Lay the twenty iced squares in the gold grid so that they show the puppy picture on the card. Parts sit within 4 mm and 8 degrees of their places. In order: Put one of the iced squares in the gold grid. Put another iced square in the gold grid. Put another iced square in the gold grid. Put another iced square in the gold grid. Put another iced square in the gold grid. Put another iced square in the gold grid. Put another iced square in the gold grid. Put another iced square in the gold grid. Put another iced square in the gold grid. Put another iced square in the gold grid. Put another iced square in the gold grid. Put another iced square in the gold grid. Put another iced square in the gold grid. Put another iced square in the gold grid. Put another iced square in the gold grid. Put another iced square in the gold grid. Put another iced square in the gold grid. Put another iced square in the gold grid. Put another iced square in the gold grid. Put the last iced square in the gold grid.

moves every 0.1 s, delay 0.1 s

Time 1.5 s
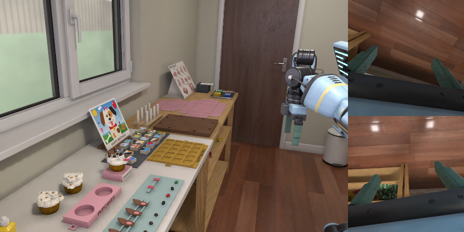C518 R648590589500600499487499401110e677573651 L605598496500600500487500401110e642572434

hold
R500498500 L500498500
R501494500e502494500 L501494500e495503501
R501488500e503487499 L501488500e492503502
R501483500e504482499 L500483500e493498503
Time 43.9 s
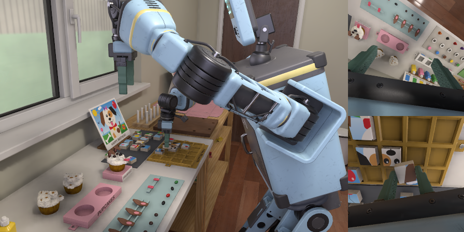C518 R495643578500600500483500401036e547590635 L468547454500600500499500400110e515528403

R507502488500516500500
R503501496499506499500
R500500500
hold
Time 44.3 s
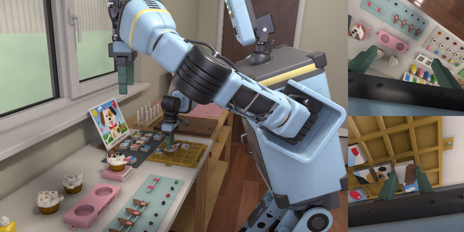C518 R497643575500600500469500405036e546592634 L468547454500600500499500400110e515528403

R499501500
R499508500500499500500
R500516500
R500516500
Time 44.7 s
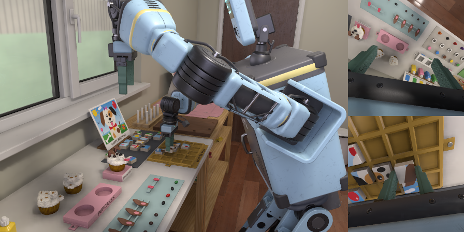C518 R497647575500600500470500405036e546593634 L468547453500600500499500400110e515528403

R500511500
R500506500
R500503500500500501504
hold
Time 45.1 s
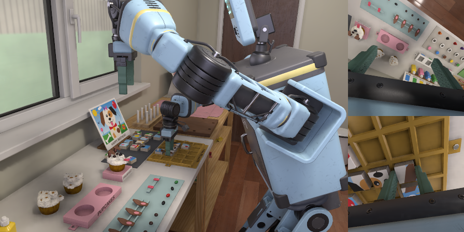C518 R497650575500600500470500405040e547594634 L468547453500600500499500400110e515528403

R500499500
R500490500
R498482501
R490482505
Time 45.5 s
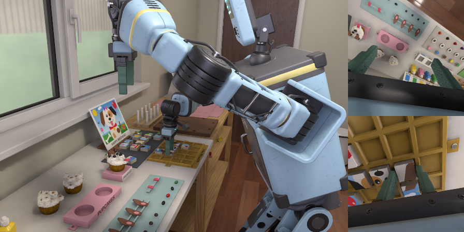C518 R496646575499600500470500405040e546593634 L468547454500600500499500400110e515528403

R480487509500500499506
R468494515
R458498520500501500500
R455501522
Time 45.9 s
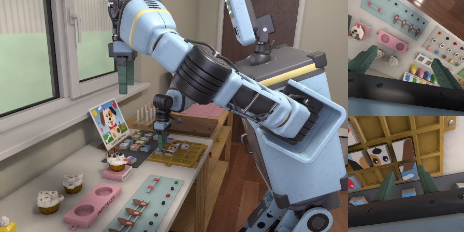C518 R483643581500600499469500405046e541592632 L468547454500600500499500400110e515528403

R456502521501501500500
R465503517
R475503513
R487502507
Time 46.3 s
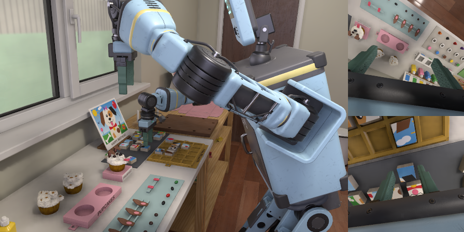C518 R468644588501600500469500405046e534593626 L468547453500600500499500400110e515528403

hold
hold
R500500500
R500502500
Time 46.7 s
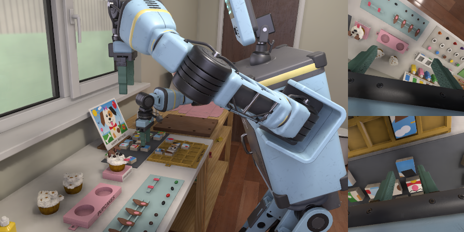C518 R467644589500600500469500405046e534593626 L468547454500600500499500400110e515528403

R500511500
R500520500500501500497
R500516500
R500508500500500500497
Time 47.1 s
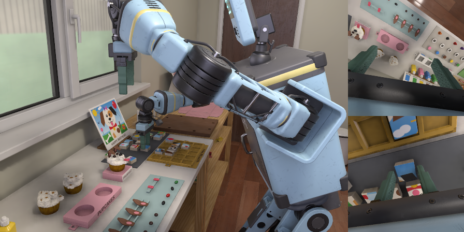C518 R467650589500600500468500405043e534595625 L468547454500600500499500400110e515528403

hold
R500500500500500500497
hold
R500500500500500500497
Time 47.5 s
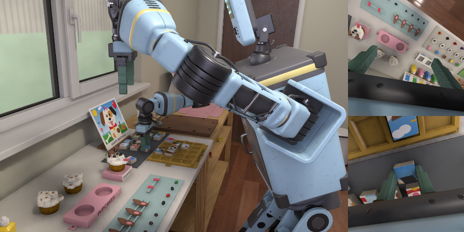C518 R467650589500600500468500405038e534595625 L468547454500600500499500400110e515528403

hold
R500498500
R500489500
R500480500500498501500
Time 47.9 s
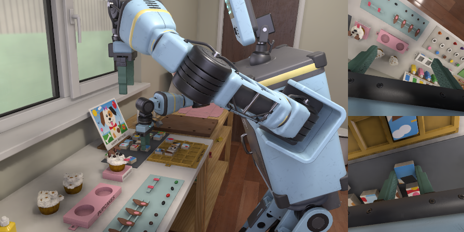C518 R467649589501600500468500405036e534595625 L468547454500600500499500400110e515528403

R502481501500490500500
R506487503500480500500
R509493505500469500500e507489509
R512498507500459499500
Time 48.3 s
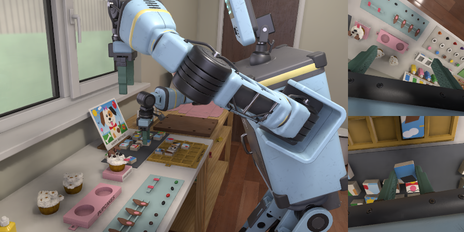C518 R469642590500600500496500400036e536591628 L468547454500600500499500400110e515527403

R513500507500455499500
R514501507500454499500
R513500507500453500500
R514500507500453500500
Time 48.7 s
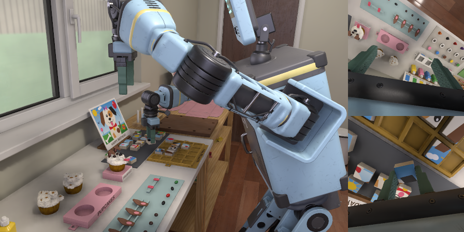C518 R474642593500600500561500421036e541587633 L468547453500600500499500400110e515527403

R514500507500453499500
R514500508500453499500
R513500507499453499500
R513500507499452500500
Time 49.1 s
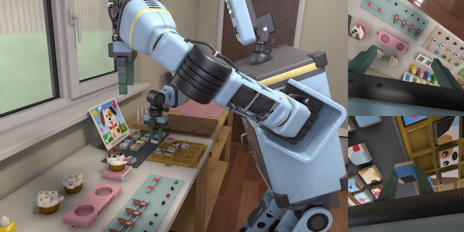C518 R481642596500600500598500479036e546585637 L468547454500600500499500400110e515527403

R513500507500453500500e512489509
R514500507500453500500
R514499507500453500500
R513500507500453500500
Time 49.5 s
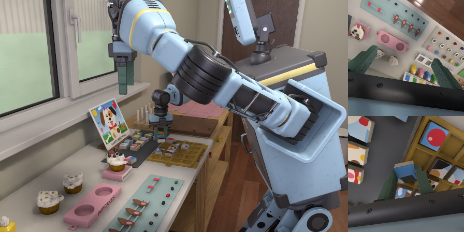C518 R486642600500600500588500548036e551581640 L468547453500600500499500400110e515527403

R513501507500454499500
R513502507500456499500
R510502506500464500500
R507502505500473500500
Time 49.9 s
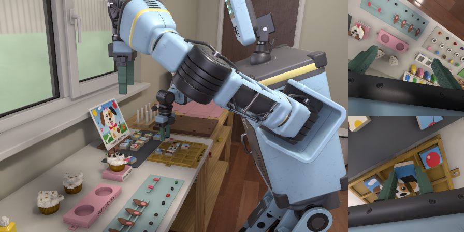C518 R491643603500600500543500591036e556578643 L468547454500600500499500400110e515527403

R504502502500485500500
hold
hold
hold
R500508500
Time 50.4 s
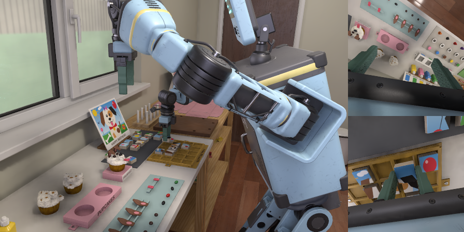C518 R492643603500600500530500595036e557578643 L468547454500600500499500400110e515527403

R500516499
R501516499
R500511500
R500506500
